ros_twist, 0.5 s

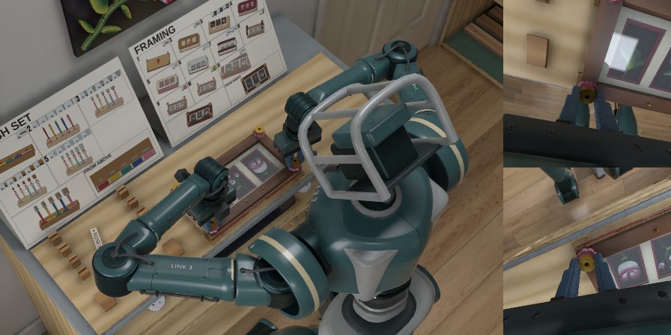R 332 -115 72, -1 0 -100, 20 98 0, 23. L 331 159 73, -1 1 -100, 2 -100 -1, 23. Base. Camera -326 693 1588, 39 -39 -83, -67 -74 3

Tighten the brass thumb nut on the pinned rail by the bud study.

right_twist: {linear: {x: -0.001, y: -0.001, z: 0.000}, angular: {x: 0.00, y: 0.00, z: -2.10}}
right_gripper: {position: 0.012}
left_twist: {linear: {x: 0.000, y: 0.001, z: 0.000}, angular: {x: -0.02, y: -0.01, z: -2.10}}
left_gripper: {position: 0.012}
cmd_vel: {linear: {x: 0.000, y: 0.000}, angular: {z: 0.000}}
